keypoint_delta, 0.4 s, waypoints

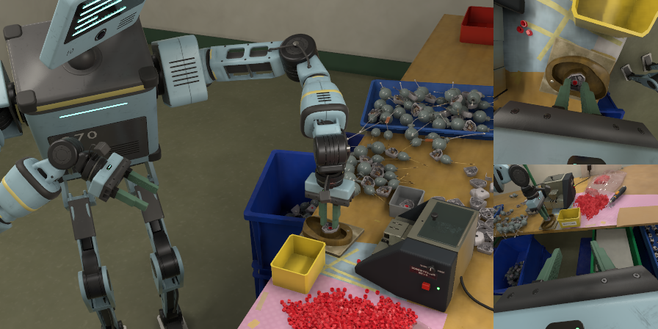R -291 865 1200, 84 49 -22, -26 1 -97, 55. L 131 1027 1274, -1 100 -2, -89 0 45, 20. Camera 1075, -4 55 83, 100 7 0

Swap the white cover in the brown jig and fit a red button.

R500500500 L500494524478494457478494457
